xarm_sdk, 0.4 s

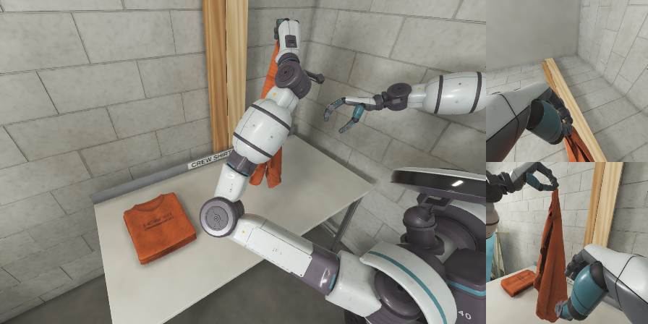R 598 -151 553, 14 58 -80, 88 31 37, 60, tips 22 18 154, 30 98 155, 6 98 155. L 756 71 868, 89 -42 -20, -18 8 -98, 0, tips 22 -53 151, 29 -68 154, 6 -66 153. Base. Camera 83 661 1004, 66 -43 -61, -53 -84 2
right.set_servo_cartesian([597.9, -150.7, 552.6, 155.1, -27.8, 121.5])
right.set_gripper_position(426)
right.move_thumb(21.6, 17.6, 153.7)
right.move_index(29.5, 97.5, 154.7)
right.move_middle(6.2, 97.8, 154.6)
left.set_servo_cartesian([756.0, 70.9, 868.5, -101.5, -0.1, -115.1])
left.set_gripper_position(0)
left.move_thumb(21.7, -53.1, 151.0)
left.move_index(29.4, -68.0, 154.1)
left.move_middle(5.6, -66.4, 153.0)
base.move(0.0, 0.0, 0.0)

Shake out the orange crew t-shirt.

right.set_servo_cartesian([600.9, -116.9, 575.2, 148.8, -13.9, 131.6])
right.set_gripper_position(378)
right.move_thumb(21.6, 21.0, 153.6)
right.move_index(29.5, 95.0, 154.5)
right.move_middle(6.2, 95.2, 154.0)
left.set_servo_cartesian([755.2, 70.7, 858.0, -101.5, -0.1, -115.1])
left.move_thumb(24.3, -70.1, 143.7)
left.move_index(29.3, -54.2, 148.3)
left.move_middle(6.1, -61.6, 150.7)
base.move(0.1, 0.1, 0.0)
